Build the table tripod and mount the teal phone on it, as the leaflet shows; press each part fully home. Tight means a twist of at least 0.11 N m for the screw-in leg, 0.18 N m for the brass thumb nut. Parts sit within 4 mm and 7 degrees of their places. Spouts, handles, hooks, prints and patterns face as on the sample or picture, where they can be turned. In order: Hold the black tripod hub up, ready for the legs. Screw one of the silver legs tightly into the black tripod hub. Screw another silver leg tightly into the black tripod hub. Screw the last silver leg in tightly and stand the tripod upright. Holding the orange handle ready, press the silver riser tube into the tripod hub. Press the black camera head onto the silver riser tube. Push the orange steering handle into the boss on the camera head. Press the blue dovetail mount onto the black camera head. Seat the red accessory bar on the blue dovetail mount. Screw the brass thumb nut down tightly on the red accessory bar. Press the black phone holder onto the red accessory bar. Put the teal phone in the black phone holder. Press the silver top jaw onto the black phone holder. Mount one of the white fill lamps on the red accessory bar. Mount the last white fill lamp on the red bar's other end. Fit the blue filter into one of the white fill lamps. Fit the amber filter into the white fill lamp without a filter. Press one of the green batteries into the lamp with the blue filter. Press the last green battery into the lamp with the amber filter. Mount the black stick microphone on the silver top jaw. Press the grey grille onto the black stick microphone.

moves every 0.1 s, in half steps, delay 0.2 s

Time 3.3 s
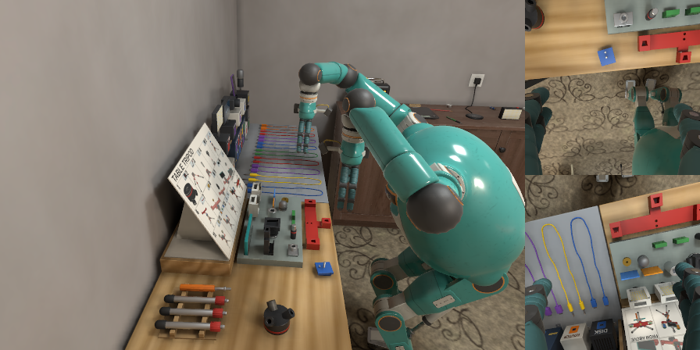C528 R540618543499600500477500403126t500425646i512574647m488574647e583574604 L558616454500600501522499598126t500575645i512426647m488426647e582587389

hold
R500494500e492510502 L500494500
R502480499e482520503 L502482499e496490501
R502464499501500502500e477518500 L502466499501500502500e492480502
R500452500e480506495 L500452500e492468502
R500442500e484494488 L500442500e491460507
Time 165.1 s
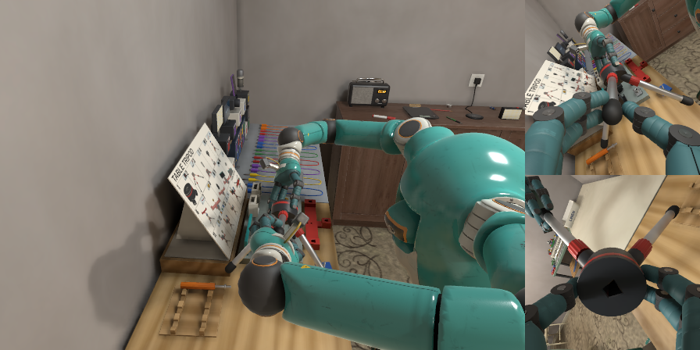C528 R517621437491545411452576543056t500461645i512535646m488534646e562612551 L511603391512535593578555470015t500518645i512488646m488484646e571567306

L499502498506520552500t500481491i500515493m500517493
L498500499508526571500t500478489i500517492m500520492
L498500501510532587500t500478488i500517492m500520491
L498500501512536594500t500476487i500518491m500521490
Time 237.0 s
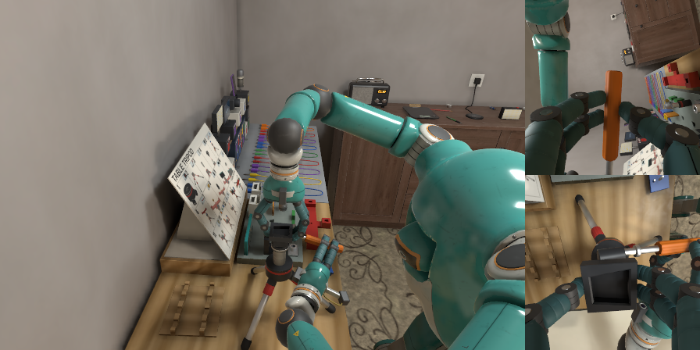C528 R514621415501600499600499491045t500466645i512529646m488529647e537566487 L541634419538492592475595519011t500514644i512486646m488486647e545614299

hold
L501500498
L510502497
L514504498
L516506499
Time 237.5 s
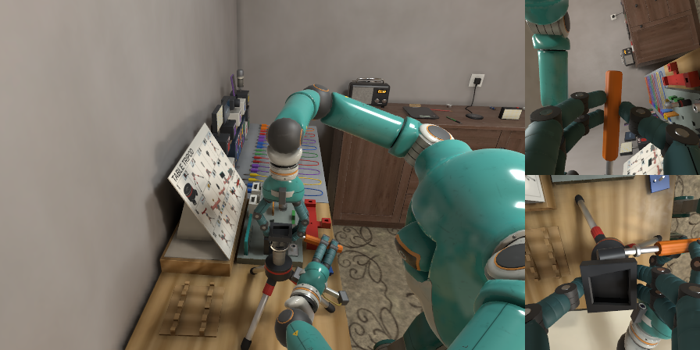C528 R514621415501600499600499491045t500466645i512529646m488529647e537566487 L541634418538492592475595519011t500514644i512486646m488486647e545614299

hold
hold
hold
L496498501
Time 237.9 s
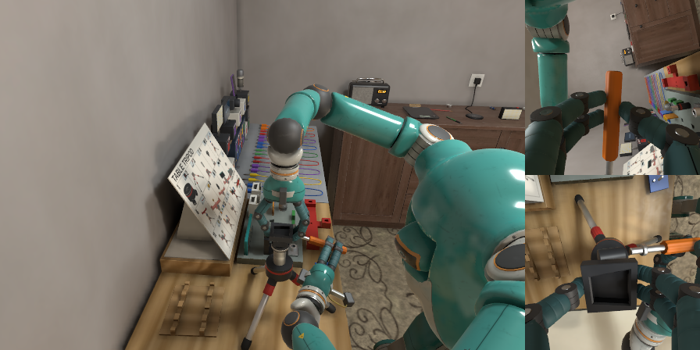C528 R514621415501600499600499491045t500466645i512529646m488529647e537566487 L544635418538492592475595519011t500514644i512486646m488486647e546614298

L490496501
L488494501
L490496501
L492496500
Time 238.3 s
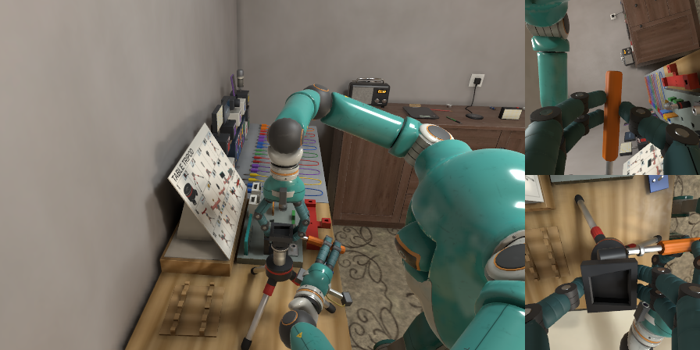C528 R514621415501600499600499491045t500466645i512529646m488529647e537566487 L542635418538492592475595519011t500514644i512486646m488486647e545614298

L490496501500498500500
hold
hold
hold
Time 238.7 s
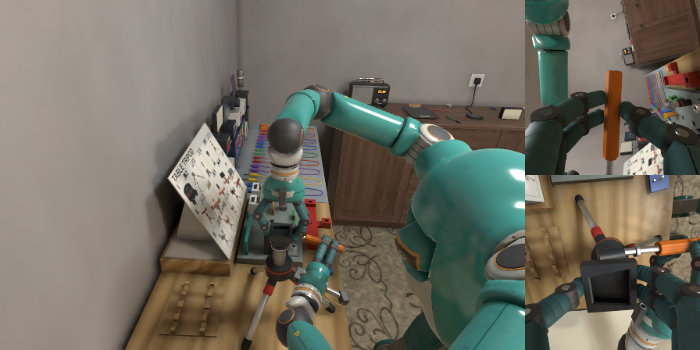C528 R514621415501600499600499491045t500466645i512528646m488529647e537566487 L541634419538492592475595519011t500514644i512486646m488487647e545614299

L502502499
L508504500
L514504498
L516504498
L512502499
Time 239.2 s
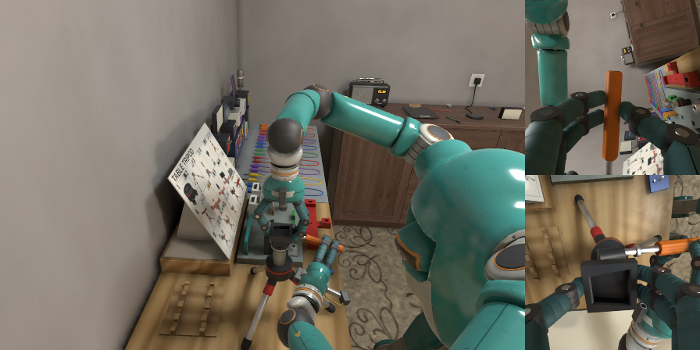C528 R514621415501600499600499491045t500466645i512529646m488529647e537566487 L542634419537492592475595518011t500514644i512486646m488486647e545614299

hold
hold
Lt500469482m500529484
L500500500
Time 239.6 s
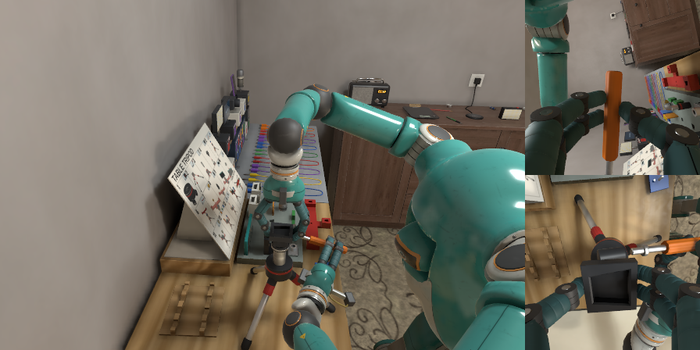C528 R514621415501600499600499491045t500466645i512529646m488529647e537566487 L544635418537492592475595519011t500514644i512486646m488486647e546615298

L494498502
L488496501
L486496502
L488496501
L490496501
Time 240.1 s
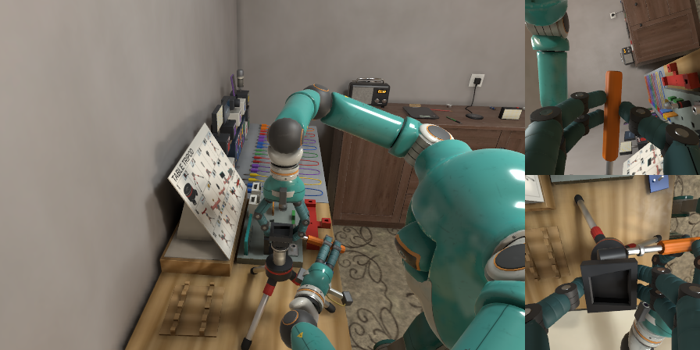C528 R514621415501600499600499491045t500466645i512529646m488529647e537566487 L542635419537492592475595518011t500514644i512486646m488487647e546614298

L488496501
hold
hold
hold
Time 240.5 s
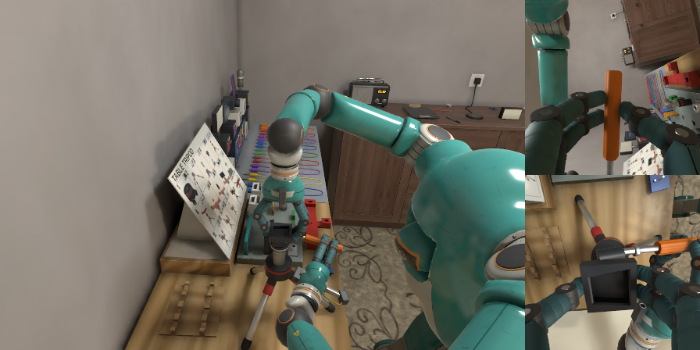C528 R514621415500600499600499491045t500466645i512528646m488528647e537566487 L541634419538492592475595519011t500514644i512486646m488487647e545614299

L500500500
L508502498
L514504498
L516504499
hold
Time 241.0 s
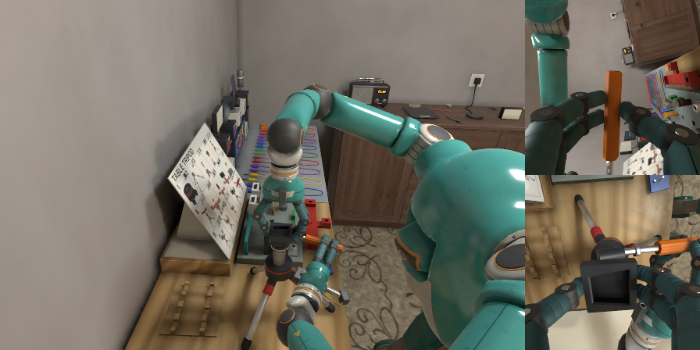C528 R514621415501600499600499491045t500466645i512528646m488529647e537566487 L541634419537492592475595519011t500514644i512486646m488487647e545614299

L504502499
hold
hold
L496498499502498499500
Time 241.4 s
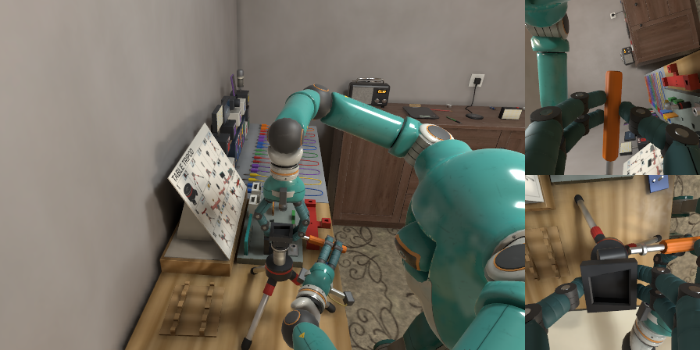C528 R514621415501600499600499491045t500466645i512528646m488529647e537566487 L543635419537492592475595519011t500514644i512486646m488487647e546615298

L491496498502496499500
L489496499502496499500
L490496501
L490498501
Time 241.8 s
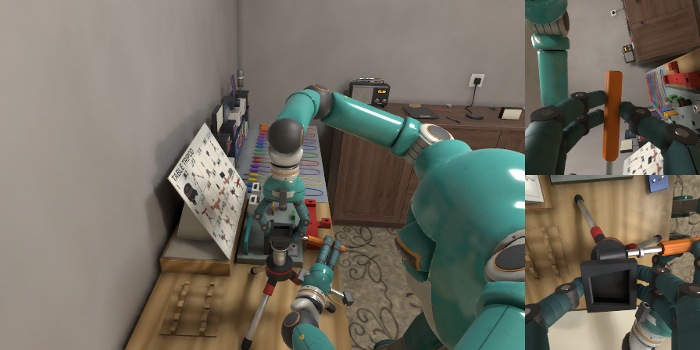C528 R514621415501600499600499491045t500466645i512528647m488529647e537566487 L542634418536491593475595519011t500514644i512486646m488487647e546615298

L490496501t500470483i500528485
hold
hold
L500500500
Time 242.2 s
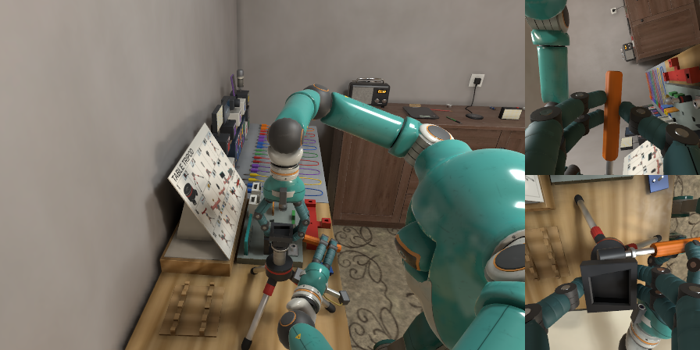C528 R514621415501600499600499491045t500466645i512528647m488529647e537566487 L540634419535491593475595519011t500514644i512486646m488487647e546615298

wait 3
L498500499
L494498500
L490496501
R502500499 L490496501
R506500498 L490496501
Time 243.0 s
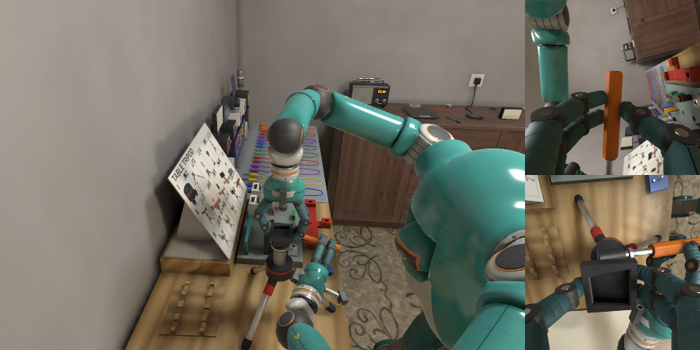C528 R514621415501600499600499491045t500466645i512528647m488529647e537566487 L539634419535490593475595519011t500514644i512487646m488487647e546615298

R510502497 L487496499
R514502498 L484496501
R516504498 L480494502e493488504
R518504499t500540485i500475491m500473490 L475494501
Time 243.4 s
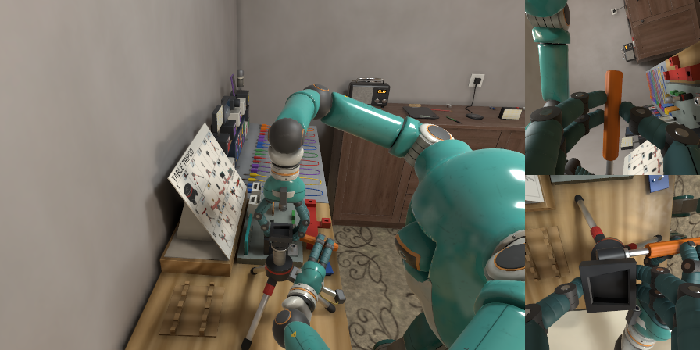C528 R514621415500600499600500491045t500465645i512527646m488528647e537566487 L538633419536490593475595520011t500514644i512487646m488487647e545615299

R520506498 L473494499t500468480i500526486m500527485
R520506498t500543484i500476491 L475494499
R500500500501500498500 L501500498500498500500
hold
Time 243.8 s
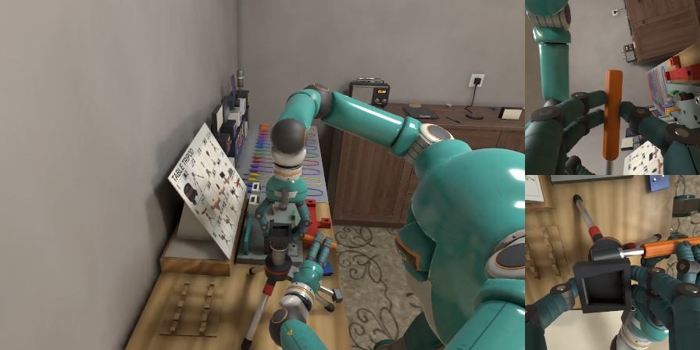C528 R515621415499600499600501491045t500460645i512522645m488523646e538566488 L537633419537490592476595520011t500514644i512487646m488487647e544614300

R500500500499502498500
Ri500474489m500474489
hold
hold
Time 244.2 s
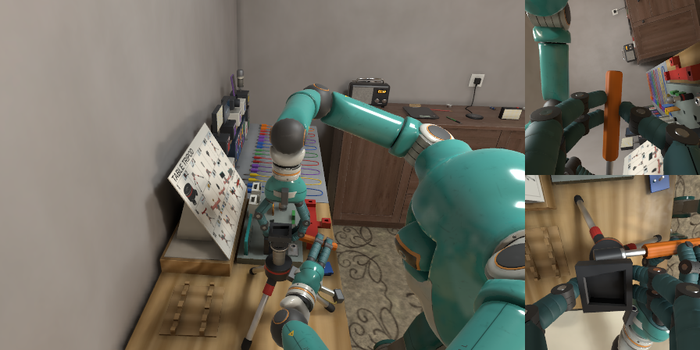C528 R515621415500600499600500491045t500462645i512524646m488524646e538566487 L538633419536490593476595520011t500514644i512487646m488487646e544614300

R502500499501500498500 L498502499498494501500
L498502499497492503500
R504500499499500498500
Lt500475487i500520491m500521490
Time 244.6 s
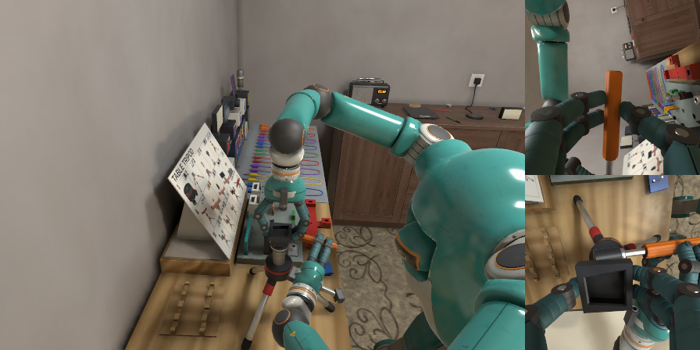C528 R515621415501600500600499491045t500462645i512524646m488524646e537566487 L538633419534491593475595519011t500514644i512487646m488487647e545614299

Lt500491496i500507497m500508497
Lt500501500i500499500m500499500
L498500499t500502500i500498500m500498500
Lt500503500i500497500m500497500
R502500499 Lt500504500i500497500m500497500
Lt500507501i500493500m500493500
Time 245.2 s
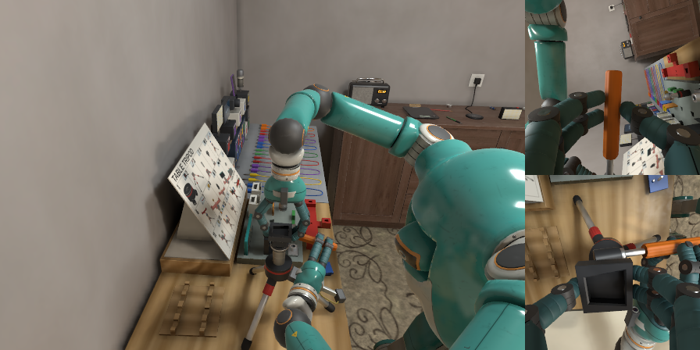C528 R515621415501600499600499491045t500462645i512524646m488524646e537566487 L538633419534492594474595518014t500516645i512485647m488485647e545613299

Rt500541485m500473489 Lt500505501i500495500m500494500
Lm500496500
hold
Lt500501500
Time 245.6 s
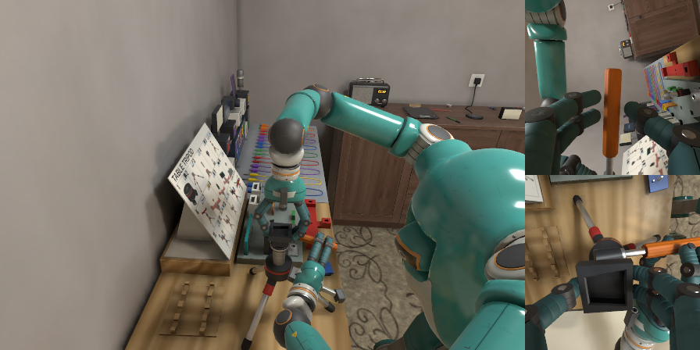C528 R515621415501600499600499491045t500462645i512525646m488525646e537566487 L537633419533492594474595518026t500522645i512479647m488479647e545613298

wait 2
L501504481
L501504460t500504500i500496500m500496500
L504492441500500506500t500512500i500488500m500488500
Rt500532491i500479493m500479493 L507474438496500514500t500515500i500485500m500485500
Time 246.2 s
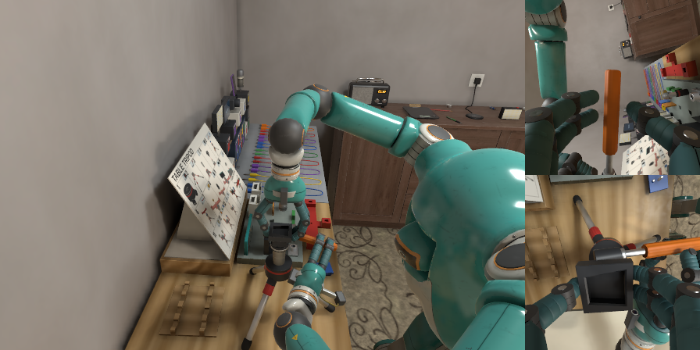C528 R515621415501600499600499491045t500462645i512525646m488525646e537566487 L537634416533492594474595517029t500524645i512478647m488477647e546613298

Rt500511498i500493498m500493498 L509454466491500527500
Rt500499500i500501500m500501500 L511438503489502541500i500493500
Rt500498500i500502500m500502500 L510440526486504547500
Rt500497500i500503500m500503500 L509452531486504547500
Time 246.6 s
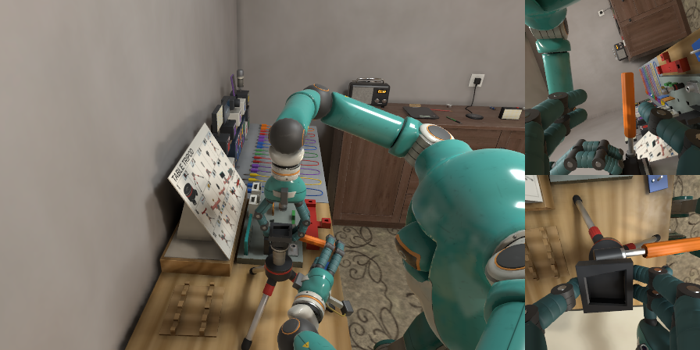C528 R515621415501600499600499491047t500462645i512525646m488525646e537566487 L539627407533501594460591513057t500538646i512464647m488464647e552604289

Rt500497500i500504500m500504500 L505474519492502529500
Rt500494500i500512500m500512500 L502490506497502511500
hold
Rt500498500 L500500500
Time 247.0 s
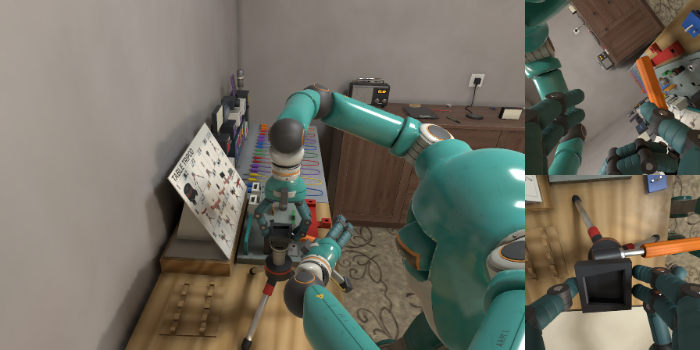C528 R515621415501600499600499491053t500458645i512528646m488528646e537566487 L540619412533517593438578508059t500539645i512463647m488462647e550592290

Rt500503500
R500496500t500506500
R500480500
R501460504500502500500i500496501m500496501
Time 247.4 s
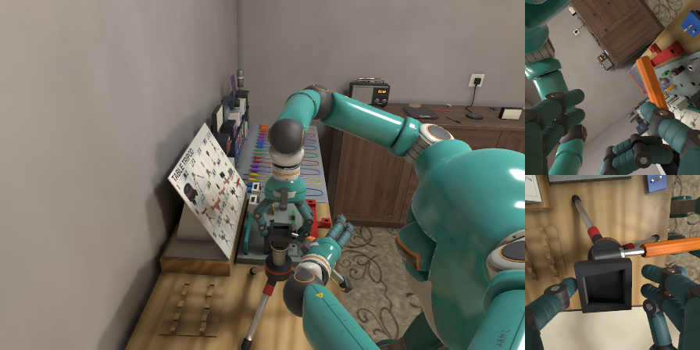C528 R515621415501600499600499491066t500455645i512538646m488538646e537566487 L540619412533517593437577508059t500539645i512462647m488462647e550592290

R508444523500504500500t500500501i500495501m500495501
R517444545499508498500m500495500
R526470570501516496500t500499500i500495500m500495500
R530502583500524494500t500506499i500497499m500497499
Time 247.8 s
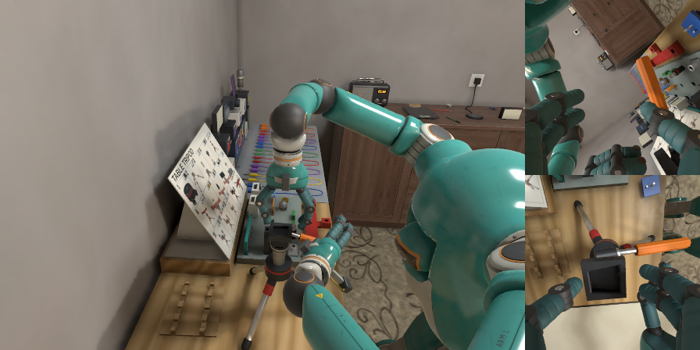C528 R516612418501600499599499489059t500459645i512535647m488535647e539563488 L540619412533517593437577509059t500539645i512462647m488462647e550592290

R530524583500532492500t500519497i500489498m500489498
R528530577502536491500t500505500i500498500m500498500
R529534573502540491500t500504501
R528536571501540489500t500498501
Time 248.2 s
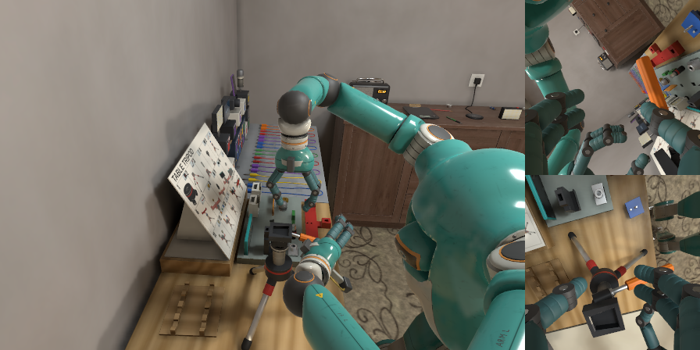C528 R523613435505600498595494470043t500468644i512528646m488528646e545562504 L540619412533517593437577508059t500539645i512462647m488462647e550592290

R526536571503538489500
R526538571503538489500i500501500m500501500e544508554
R526540570506540490500
R525540568506540490500
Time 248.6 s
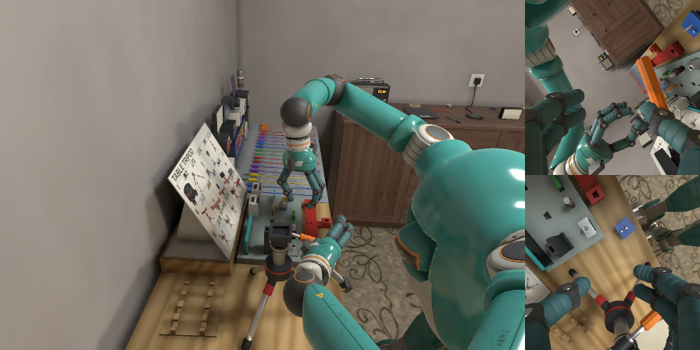C528 R529620450512599497582488444045t500468645i512530646m488530647e554566518 L540619412533517593437577508059t500539645i512462647m488462647e550592290

R526542570506538490500
R526542570506538490500
R527542567506538490500
R527542567507538490500
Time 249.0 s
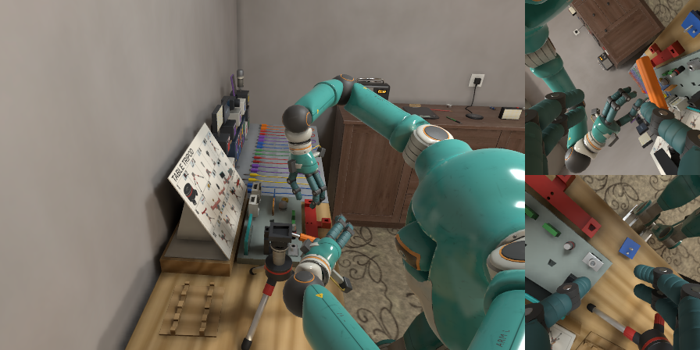C528 R534629465518598496561485422045t500468645i512531646m488531647e564568529 L540619412533517593437577508059t500539645i512462647m488462647e550592290

R525542566507538490500
R525544566507538488500
R525546566509536489500
R527548567511538488500
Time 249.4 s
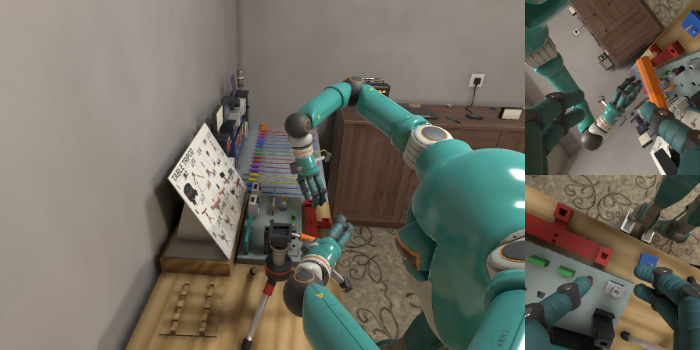C528 R539637478523597494538486409045t500468645i512531646m488531647e575572537 L540619412533517593437577508059t500539645i512462647m488462647e550592290

R527548565509538489500
R527548565510534491500
R527552567510528491500
R531558566508524492500
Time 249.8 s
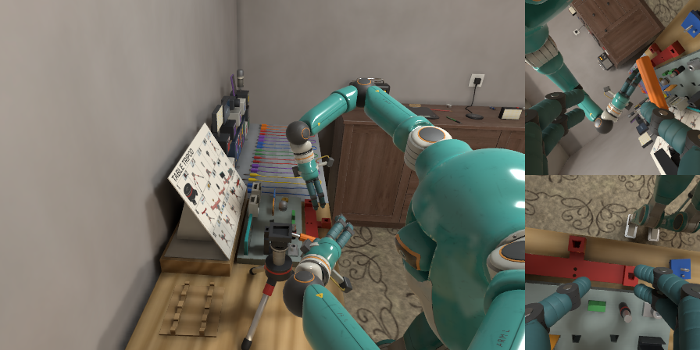C528 R546649493530595493507490401045t500468645i512531646m488531647e585574542 L540619412533517593437577508059t500539645i512462647m488462647e550592290

R528556554505516496500
R526552540
R519544522502502499500
R514534504
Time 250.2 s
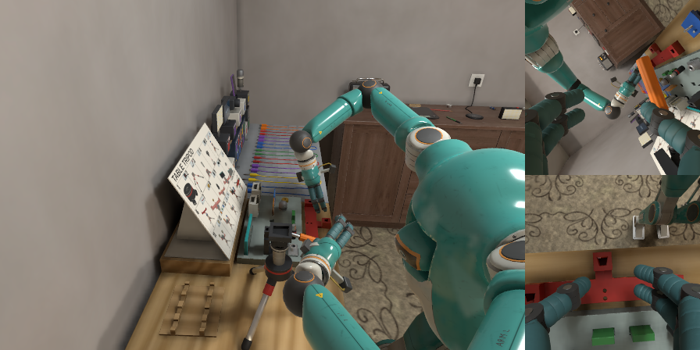C528 R552661506534594492491495401045t500468645i512531646m488531647e592576545 L540619412533517593437577508059t500539645i512462647m488462647e550592290

R506518498
hold
hold
L501498504499500504500
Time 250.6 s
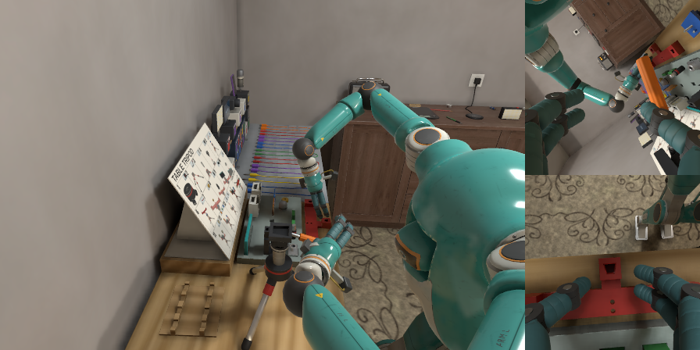C528 R554667508534594493491496401045t500468645i512531646m488531647e593577545 L540619412533517593437577508059t500539645i512462647m488462647e550592290

L505486517494504523500
L507472533489508541500
L510470543485514550500
R500500500 L509476547483516551500
L510482549483518551500e467416559
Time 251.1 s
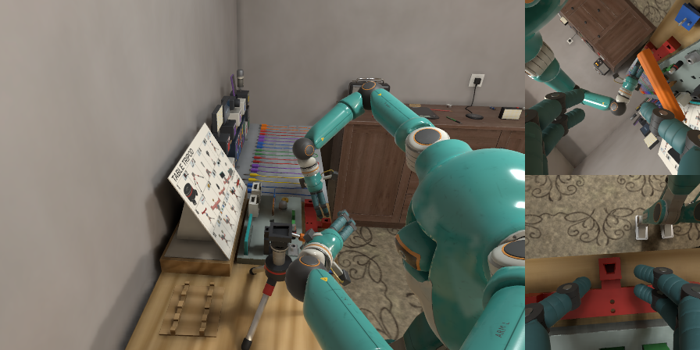C528 R554667508534594493491496401045t500468645i512531646m488531647e593577545 L541616415533526591426567508059t500539645i512462647m488462647e547587293

L510488551483520551500e469416567
L510496551483522549500
L510506549482524547500
L509516547481526545500
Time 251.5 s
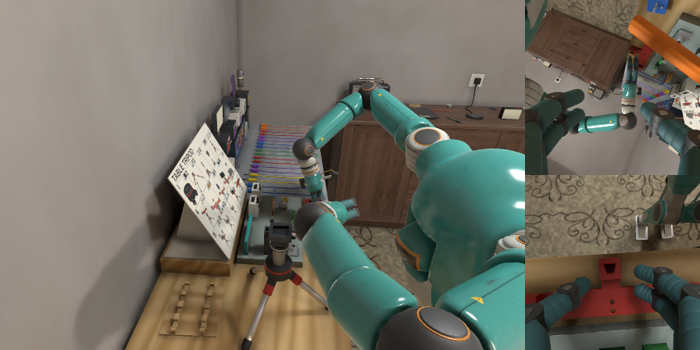C528 R554667508534594493491496401045t500468645i512531646m488531647e593577545 L544613426531548582408536513059t500539645i512462647m488462647e540571305

L507522546481530545500
L508528542481532543500
L506534538480534541500
L507538533479534537500
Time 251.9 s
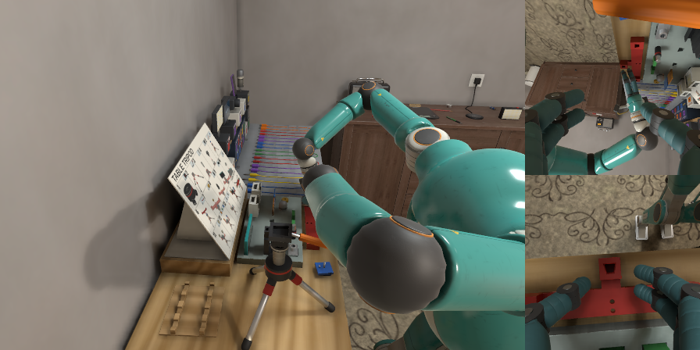C528 R554667508534594493491496401045t500468645i512531646m488531647e593577545 L546616436526568569405506530059t500539645i512462647m488462647e535558323

L506542529479536535500
L506542527479538535500
L505544524478540533500
L504546520477542529500
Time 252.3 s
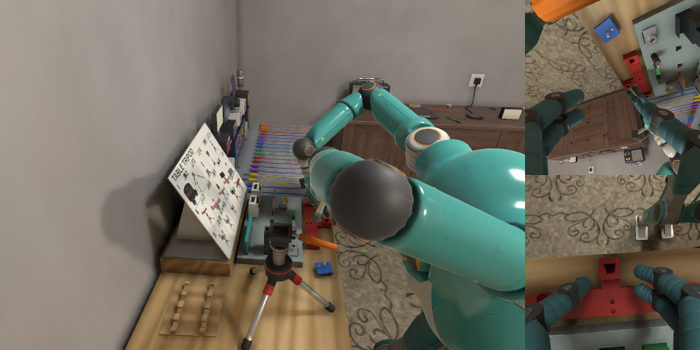C528 R554667508534594493491496401045t500468645i512531646m488531647e593577545 L547625443520583551417487554059t500539645i512462647m488462647e533552342

L503548518476542525500
L504548515475544524500
L504548515474544524500
L504550513474544520500e513514584
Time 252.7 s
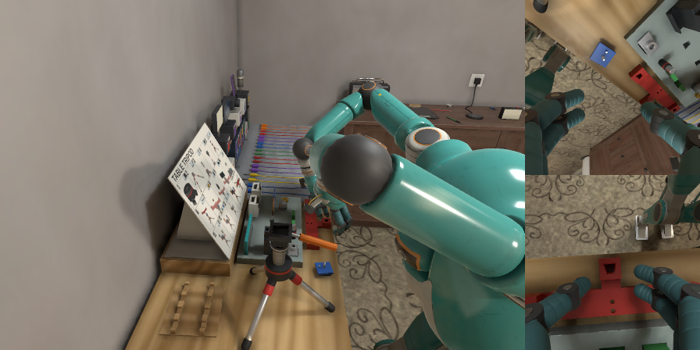C528 R554667508534594493491496401045t500468645i512531646m488531647e593577545 L548635447513594531441482579059t500539645i512462647m488462647e533552359

L503556512473544516500
L502564508475540513500
L502570506478536510500
L501568504485526506500
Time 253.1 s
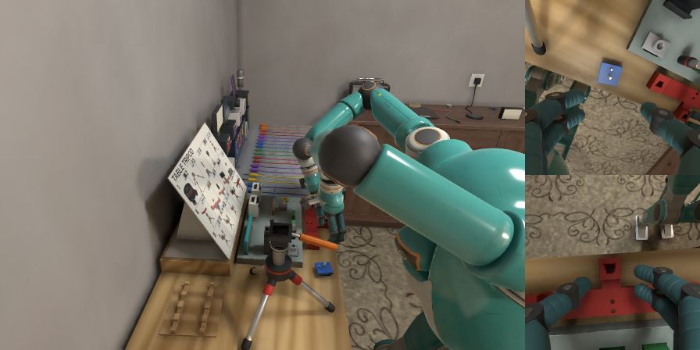C528 R554667508534594493491496401045t500468645i512531646m488531647e593577545 L549646449505599510473492596059t500539645i512462647m488462647e536555377

L501566502491514505500
L500552500497506503500
L501536498
L499518498
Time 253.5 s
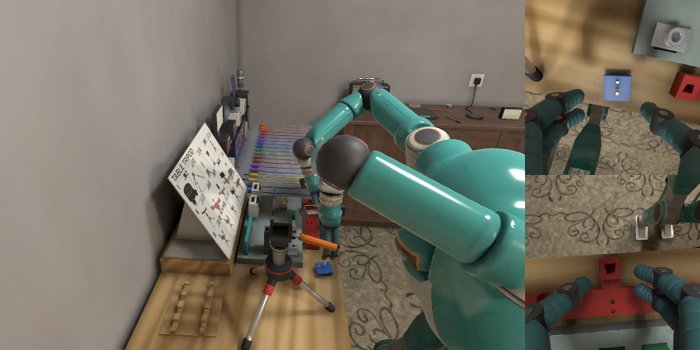C528 R554667508534594493491496401045t500468645i512531646m488531647e593577545 L549661450500600497493503600059t500539645i512462647m488462647e537564388

hold
hold
hold
L506512507499498498500
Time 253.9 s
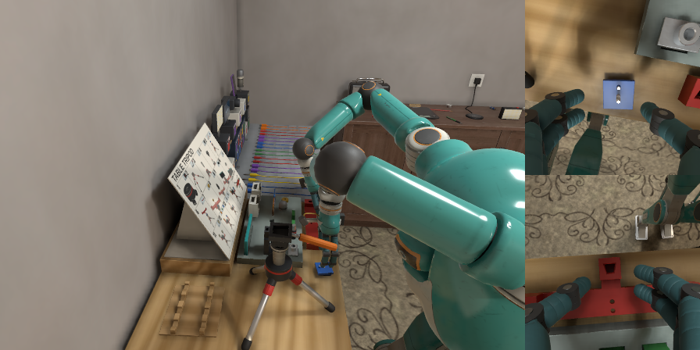C528 R554667508534594493491496401045t500468645i512531646m488531647e593577545 L549666449500600496494503600059t500539645i512462647m488462647e537567389

L510524512499496498500
L509538510500494500500
L504542505
L502540501500498500500
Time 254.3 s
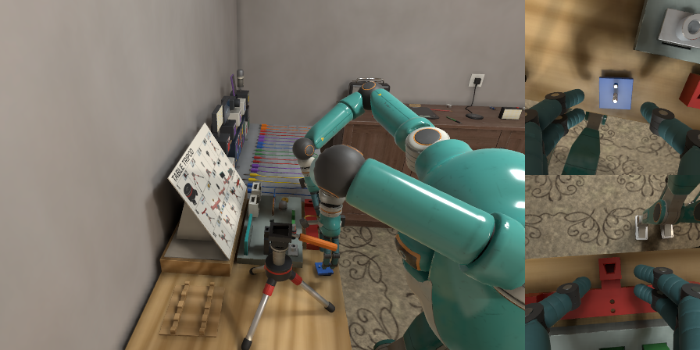C528 R554667508534594493491496401045t500468645i512531646m488531647e593577545 L550669451501600496492504600059t500539645i512462647m488462647e537569391

L500532500
L499526498
L499522498e502510506
L500512500e504502507
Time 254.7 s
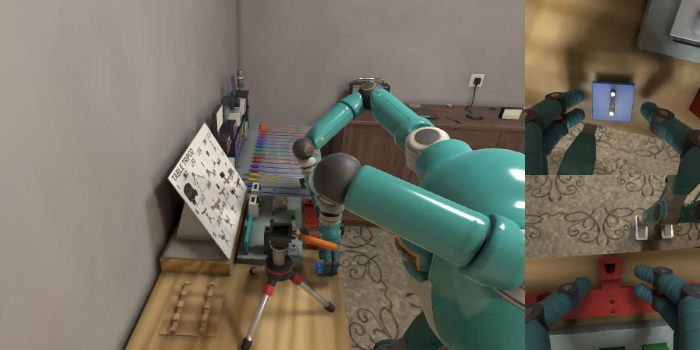C528 R554667508534594493491496401045t500468645i512531646m488531647e593577545 L551677451501600496490504599059t500539645i512462647m488462647e537575394

hold
hold
Lt500496500i500504500m500505500
Lt500495500i500505500
Lt500495500i500505500m500505500
